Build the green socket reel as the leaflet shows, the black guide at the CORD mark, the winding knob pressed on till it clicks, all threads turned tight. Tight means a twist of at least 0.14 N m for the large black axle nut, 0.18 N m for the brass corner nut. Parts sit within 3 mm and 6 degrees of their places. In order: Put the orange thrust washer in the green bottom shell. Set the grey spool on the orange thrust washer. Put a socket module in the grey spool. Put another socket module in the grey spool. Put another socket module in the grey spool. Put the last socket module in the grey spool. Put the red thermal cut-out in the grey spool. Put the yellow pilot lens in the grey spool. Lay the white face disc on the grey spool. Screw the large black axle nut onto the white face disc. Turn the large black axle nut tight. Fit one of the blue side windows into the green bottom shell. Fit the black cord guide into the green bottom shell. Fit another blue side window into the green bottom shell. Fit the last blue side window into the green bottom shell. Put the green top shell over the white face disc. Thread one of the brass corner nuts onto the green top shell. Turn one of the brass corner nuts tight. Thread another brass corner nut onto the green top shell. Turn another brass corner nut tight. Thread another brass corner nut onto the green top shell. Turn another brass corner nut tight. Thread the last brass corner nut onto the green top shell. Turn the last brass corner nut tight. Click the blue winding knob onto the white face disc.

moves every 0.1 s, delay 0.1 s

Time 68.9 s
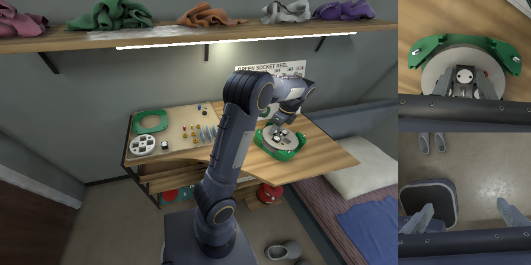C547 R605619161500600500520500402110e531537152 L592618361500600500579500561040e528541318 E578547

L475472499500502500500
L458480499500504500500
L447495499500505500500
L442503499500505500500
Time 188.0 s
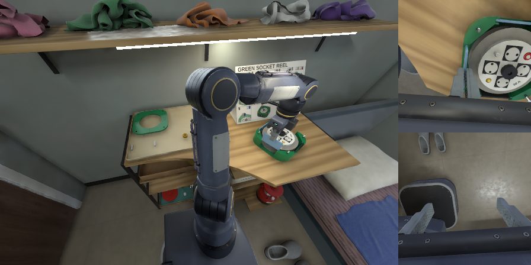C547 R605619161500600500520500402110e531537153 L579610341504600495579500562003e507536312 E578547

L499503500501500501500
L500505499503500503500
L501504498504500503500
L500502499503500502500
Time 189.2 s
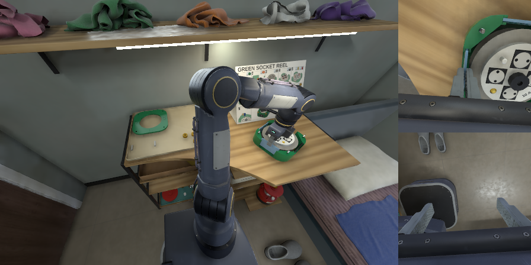C547 R605619161500600500520500402110e531537153 L580620340500600499579500562003e509538316 E578547

hold
hold
L499499500500500500511
hold
hold
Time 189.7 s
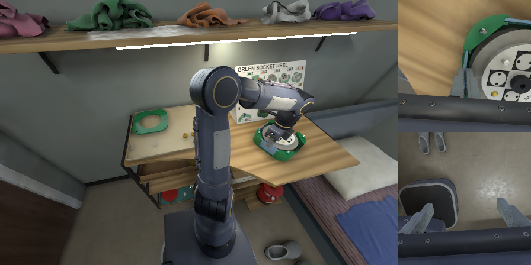C547 R605619161500600500520500402110e531537153 L579620340500600500579500562003e509538316 E578547

hold
hold
hold
hold
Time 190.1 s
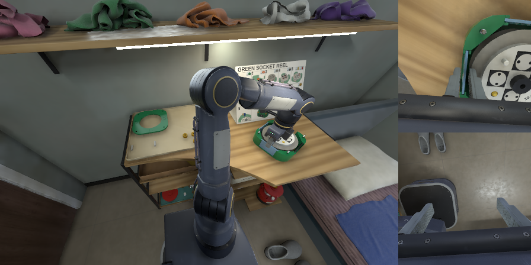C547 R605619161500600500520500402110e531537153 L579620340500600500579500562014e509538316 E578547

hold
L500492500
L498484500500500500504
L489478504500502500500
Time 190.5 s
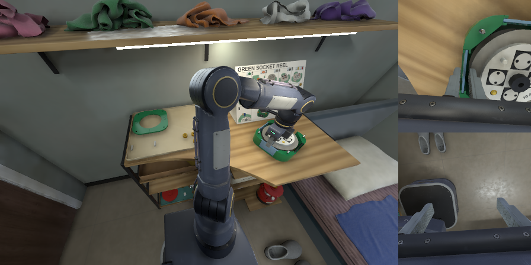C547 R605619161500600500520500402110e531537153 L579617341500600500579500562014e508538315 E578547

L477477509500505500500
L465485515500507500500
L456494519500509500500
L451500520500510500500e496492466
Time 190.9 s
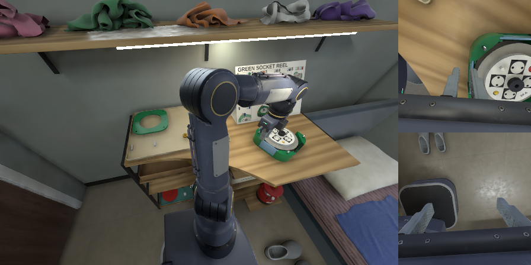C547 R605619161500600500520500402110e531537153 L567611346500600500584500554018e504534303 E578547

L451501520500510500500e499494471
L452501520500510501500e501496479
L451501521500511501500
L451500521500511500500
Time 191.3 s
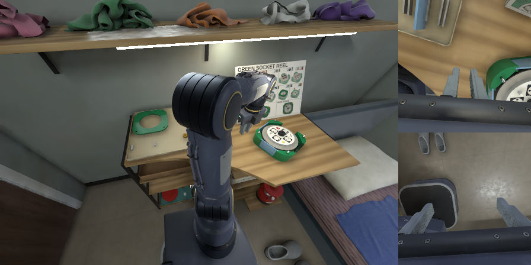C547 R605620161500600500520500402110e531537153 L546612355500600500591500541018e504532293 E578547

L452500521500510500500
L452501521500510501500
L455502519500510501500
L465505515500508500500
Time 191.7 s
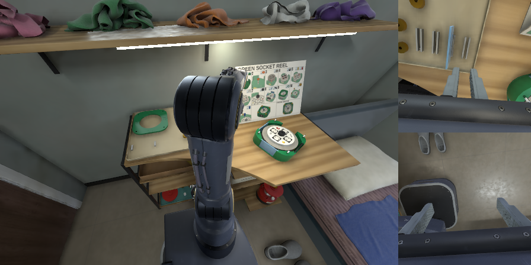C547 R605620161500600500520500402110e531537153 L527612363500600499596500527018e504532292 E578547

L477508510501505500500
L489507505
L495503501500501501500
hold
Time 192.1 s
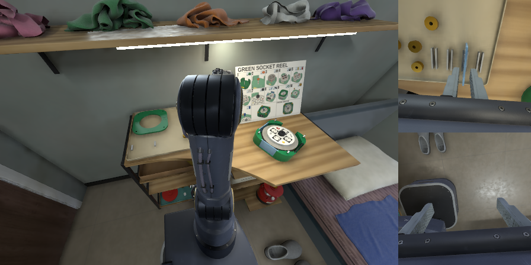C547 R605620161500600500520500402110e531537153 L521615366500600500597500523018e505532293 E578547

hold
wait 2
L501499500
hold
hold
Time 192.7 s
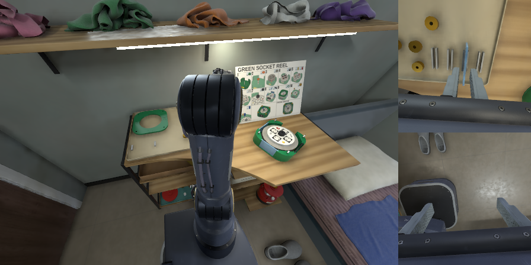C547 R605620161500600500520500402110e531537153 L521614366500600500597500523018e505532294 E578547

L500500500
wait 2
L500508499
L500516499
L499518500
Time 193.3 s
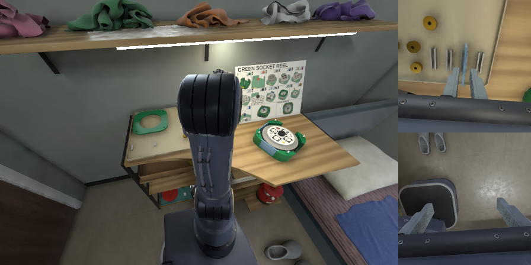C547 R605620161500600500520500402110e531537153 L522618366500600500597500523018e505532295 E578547

L499514500
L500508500
hold
hold
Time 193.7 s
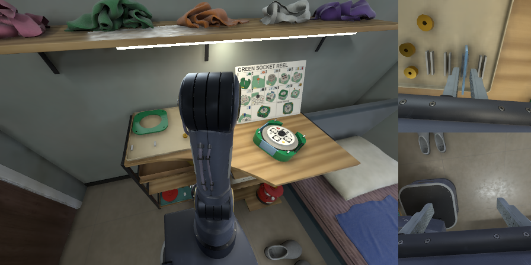C547 R605620161500600500520500402110e531537153 L521622366500600500597500523018e505532296 E578547

L499499500501500500482
hold
L499500499
hold
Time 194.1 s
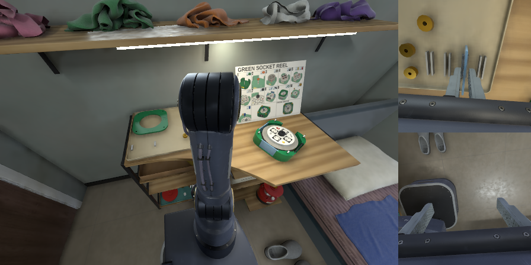C547 R605620161500600500520500402110e531537153 L521622366500600501597500523003e505532296 E578547

hold
L500500500
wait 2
L500491500
L501482500
L509471500500498500500
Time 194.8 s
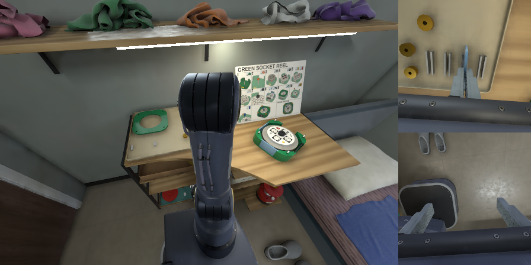C547 R605620161500600500520500402110e531537153 L521620366500600500597500523003e505532294 E578547

L521466500500497500500
L535470501500496500500
L546477501500494500500
L552483501499493499500
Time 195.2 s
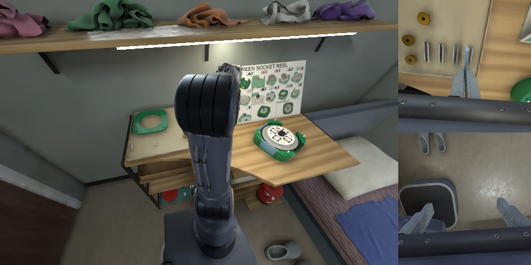C547 R605620161500600500520500402110e531537153 L532607366500600501596500527003e504532296 E578547

L552485501500493499500
L553487501500493499500
L554490500500493500500
L555493500500493500500
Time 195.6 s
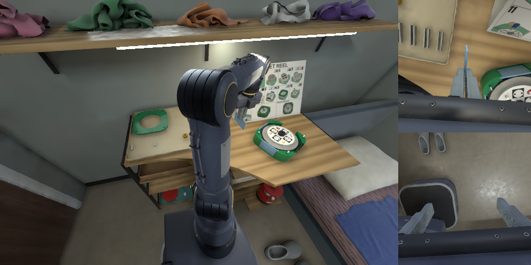C547 R605620161500600500520500402110e531537153 L554601367500600500593500537003e506535308 E578547

L554496501500493499500
L554498501500492499500
L556500500500492499500e526522541
L555500500500493500500
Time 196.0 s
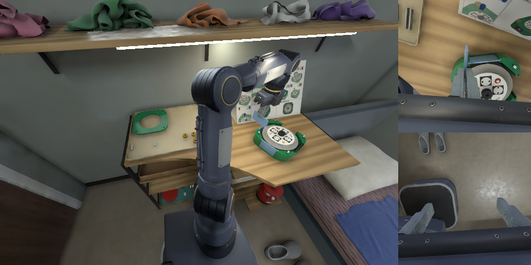C547 R605620161500600500520500402110e531537152 L577600367500600500588500547003e514542325 E578547

L555500501500493499500
L556499501501493499500
L553499501501493499500
L548499500500493500500
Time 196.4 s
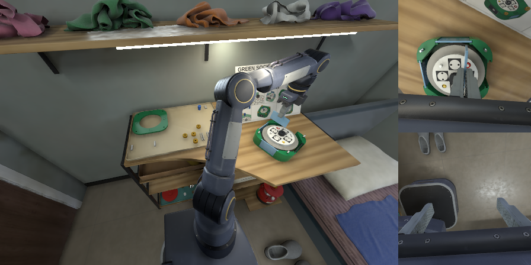C547 R605619161500600500520500402110e531537152 L600600367500600500583500556003e533553335 E578547

L542501500500494500500
L524506500
L508510500
L499507500
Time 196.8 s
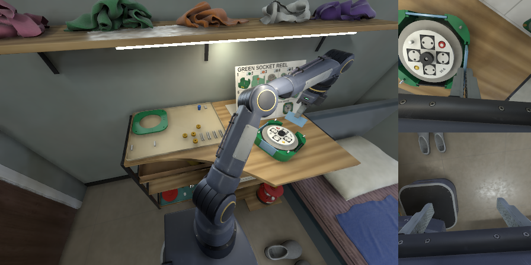C547 R605619161500600500520500402110e531537152 L615602367500600500579500561003e545559336 E578547

hold
hold
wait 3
L498499499
hold
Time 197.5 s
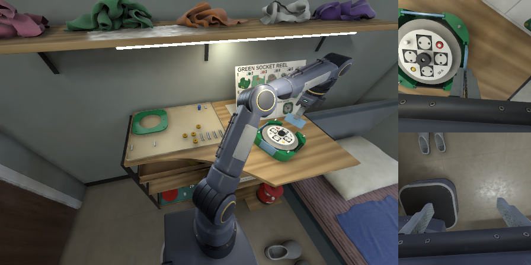C547 R605619161500600500520500402110e531537152 L615603367500600500579500561003e544559336 E578547

hold
hold
L499504500499499499500
L499509501498499498500
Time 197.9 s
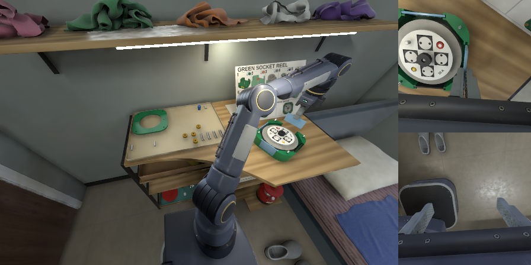C547 R605619161500600500520500402110e531537152 L614604367500600499579500561003e544559337 E578547

L498511501497500497500
L499510500497500497500e492504508
L499509500498500498500e495504507
L499507500
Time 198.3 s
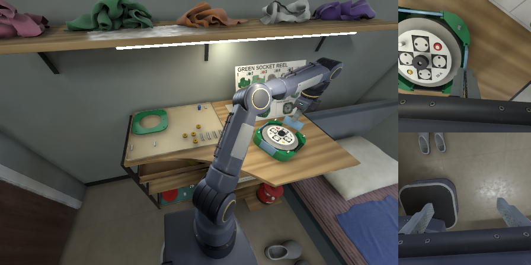C547 R605619161500600500520500402110e531537152 L614608368504600496579500562003e541560339 E578547

L498504500
L498501502
L498501501
L499503500501500501500
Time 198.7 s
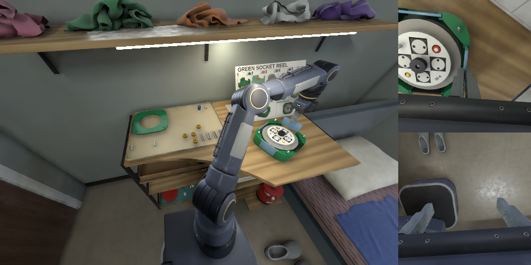C547 R605619161500600500520500402110e531537152 L614610368504600495579500562003e540560340 E578547

L500504499503500502500
L500504498504500503500
L500503498503500502500
hold
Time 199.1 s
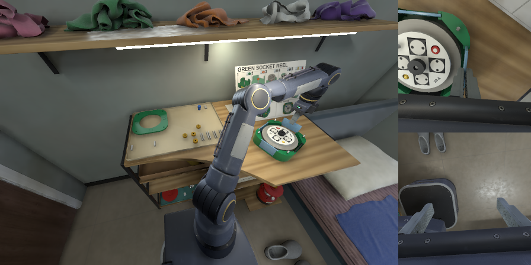C547 R605619161500600500520500402110e531537152 L614612368501600499579500562003e541560339 E578547

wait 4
L500499499
hold
hold
hold
L499507499
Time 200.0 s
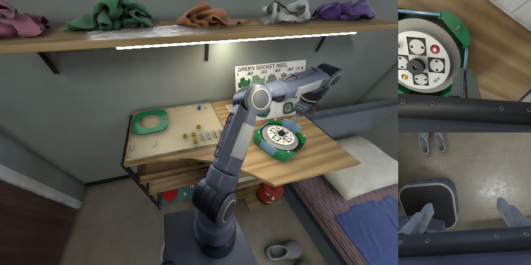C547 R605619161500600500520500402110e531537152 L614612368501600500579500562003e542560339 E578547

L499515499
L500519499
L500518500
L499511500
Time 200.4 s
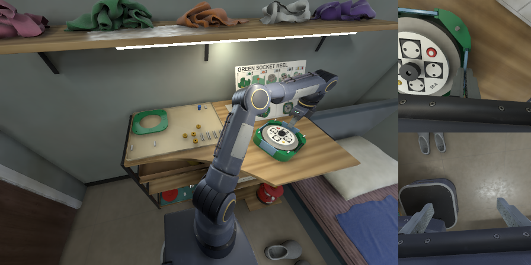C547 R605619161500600500520500402110e531537152 L615619368501600500579500562003e541561340 E578547

hold
L499499499
hold
L499499499501500501511
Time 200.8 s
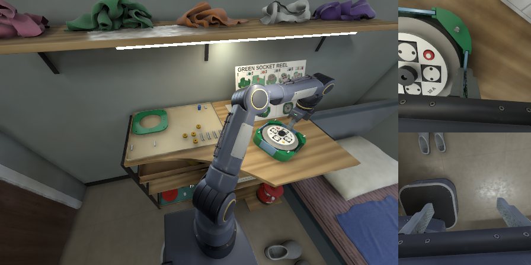C547 R605619161500600500520500402110e531537152 L614620367501600500579500562003e541561340 E578547

hold
L499499500500500500500
L499499500
hold
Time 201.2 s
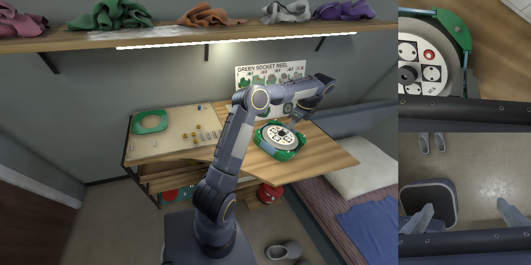C547 R605619161500600500520500402110e531537152 L614620368500600500579500562003e541561340 E578547

hold
hold
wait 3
L499492500
L498484500500500500534
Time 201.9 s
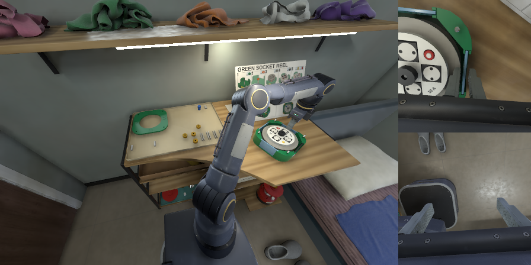C547 R605619161500600500520500402110e531537152 L614620368500600500579500562014e541561340 E578547

L488474501500501500500
L476471503500502500500
L460480506500503500500
L449494508500504500500e457480494
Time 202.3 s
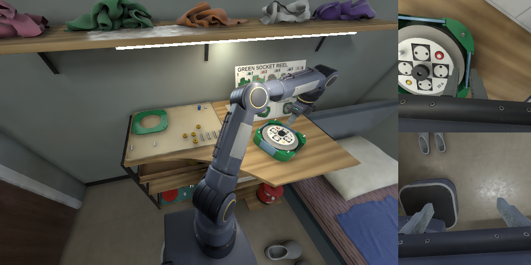C547 R605619161500600500520500402110e531537152 L608610369500600500580500560032e534555337 E578547

L443502509500504500500
L442502509500504500500
L444502509500504500500
L444502509500504500500
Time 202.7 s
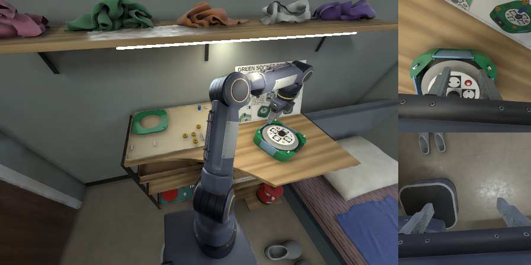C547 R605619161500600500520500402110e531537152 L585611372501600500583499555048e516546331 E578547

L443503509500505501500
L443503509500505501500
L442503509500504500500
L443502509500504500500
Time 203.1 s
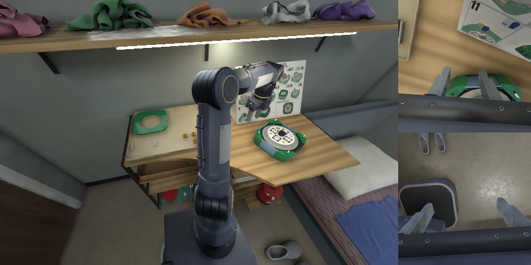C547 R605620161500600500520500402110e531537153 L562612377500600500587500550048e508539319 E578547

L443502509500504500500
L443503509500504501500
L442503509499504501500
L443503509500505500500
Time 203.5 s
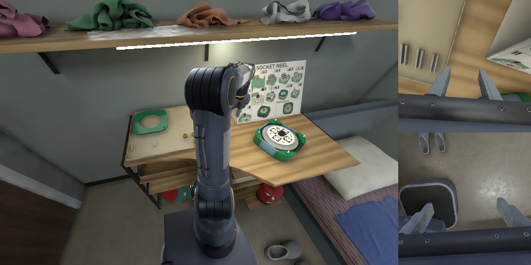C547 R605619161500600500520500402110e531537153 L538614380500600500589500545048e506536311 E578547

L442503509500505500500
L443503509500504500500
L443503510500504501500
L443503509500505501500
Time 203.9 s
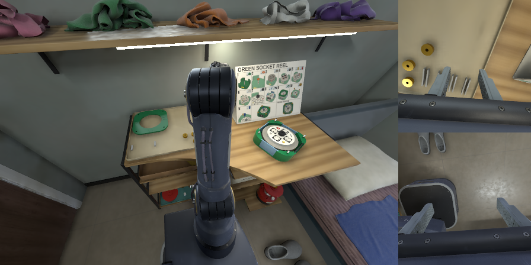C547 R605619161500600500520500402110e531537153 L515615384501600500592499539048e507536310 E578547

L444503508500505500500
L442503509500504500500
L442503509500504501500
L443504509500504501500
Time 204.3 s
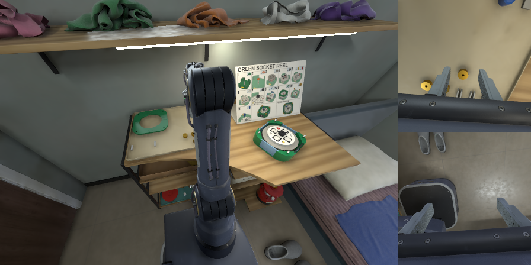C547 R605619161500600500520500402110e531537153 L494616388501600500594499533048e506537313 E578547

L444503509500504500500e485511520
L444503509500504500500
L443503509501504501500
L446504509501505501500
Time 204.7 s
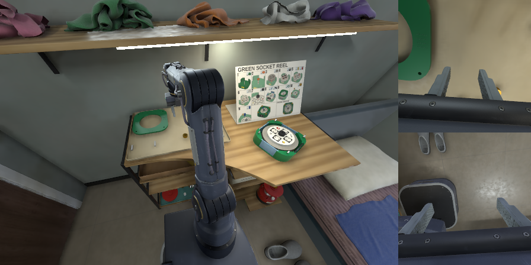C547 R605619161500600500520500402110e532537153 L468618392501600499596500527048e499543324 E578547

L453503507500504500500
L465502505500503500500
L481500503
hold
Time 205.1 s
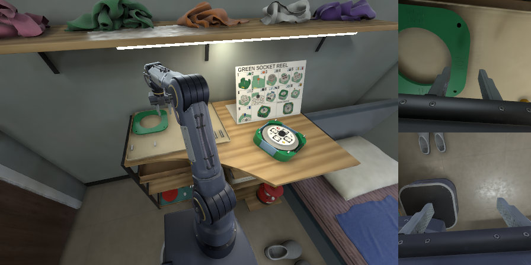C547 R605619161500600500520500402110e532537152 L450619395501600500598500522048e492549330 E578547

hold
hold
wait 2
L501500500
hold
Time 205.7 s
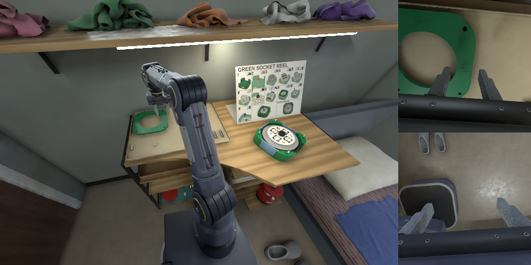C547 R605619161500600500520500402110e531537152 L450619395500600500598500522048e492549330 E578547

hold
L500499500
hold
L500501500
L501509499
L501518498
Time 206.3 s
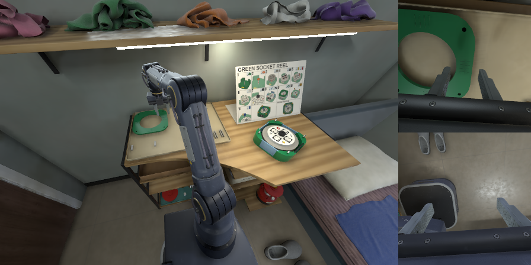C547 R605619161500600500520500402110e531537152 L450621396500600500598500522048e492549331 E578547

L501521498
L500518498500499500500
L500511499
hold
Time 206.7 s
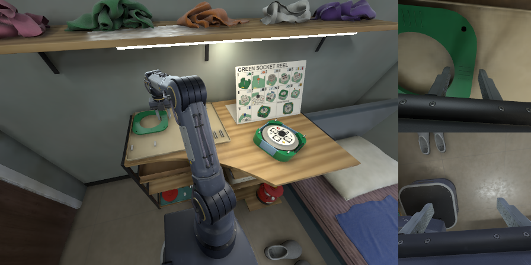C547 R605619161500600500520500402110e532537152 L450628395500600500597500523048e492550332 E578547

hold
L500499499500500500460
L500499499500500500460
L500499499500500500460
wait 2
L500499499500500500463
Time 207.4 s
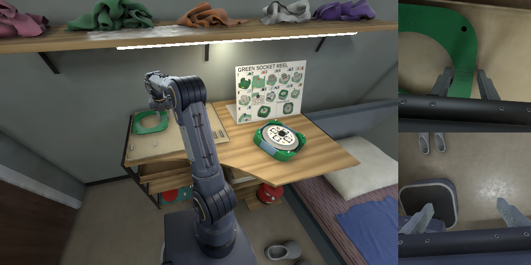C547 R605619161500600500520500402110e531537152 L450628395500600500597500523033e492550332 E578547

hold
hold
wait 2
L500494500
L502487499500501500500
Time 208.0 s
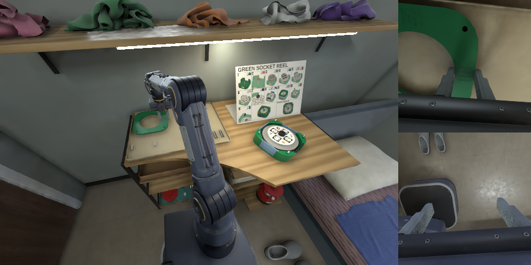C547 R605619161500600500520500402110e532537152 L451628395500600500597500523033e492550331 E578547

L511478494500503500500
L524474489500505500500
L539479483500508501500
L548487480500510501500
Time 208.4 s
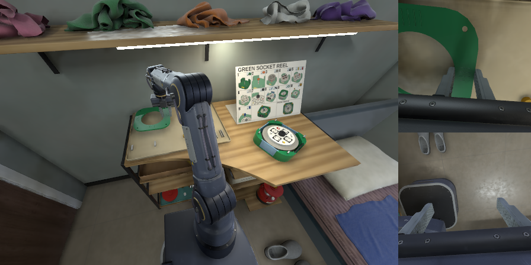C547 R605619161500600500520500402110e532537152 L460619391500600500599500516033e498544325 E578547

L552491478500511500500
L553492478500511499500
L551493478499511500500
L553492477499511500500
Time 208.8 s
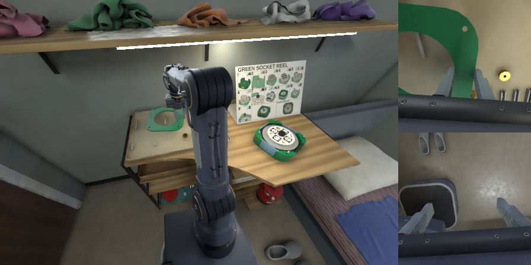C547 R605619161500600500520500402110e531537152 L481616382500600500600500500033e506536311 E578547

L552492477500511500500
L552492478500511500500
L552492478500511500500e510494473
L553492478499511499500e509495474
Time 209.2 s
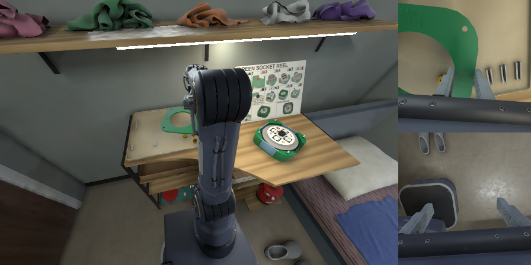C547 R605619161500600500520500402110e531537153 L503613373500600500599500484033e511532298 E578547

L551492478499511499500
L552492478500511500500
L552493478500511500500
L551493479500511500500
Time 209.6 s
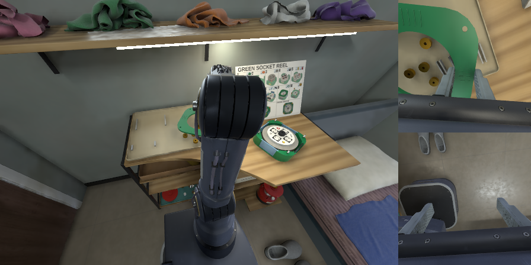C547 R605619161500600500520500402110e531537153 L525610364500600500595500469033e512531290 E578547

L551493479500511499500e499499492
L552493478500511499500e498500496
L551495478500511500500e496500503
L551497479500511500500e495501511
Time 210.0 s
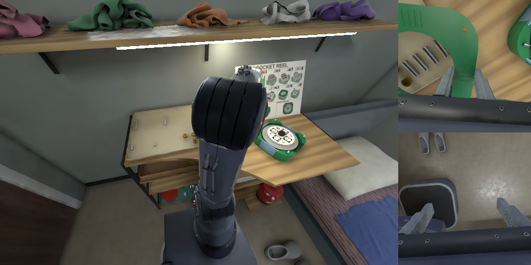C547 R605620161500600500520500402110e531537153 L547608355500600500589500454033e510531288 E578547

L552498481500511499500
L553499483500511499500
L555500485500511500500
L554500487499511500500
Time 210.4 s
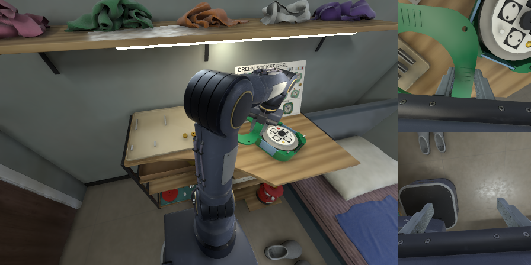C547 R605620161500600500520500402110e531537153 L569608348499600500580501441033e507533302 E578547

L556499488499511499500
L555499488500511499500
L556499487501511499500
L554499487500510499500
